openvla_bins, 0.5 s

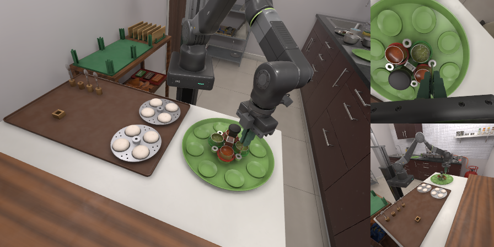R 193 55 611, -10 73 67, 43 64 -64, 5. Base. Camera 552, 10 -73 -67

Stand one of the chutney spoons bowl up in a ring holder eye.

126 149 147 128 128 128 0 128 128 128
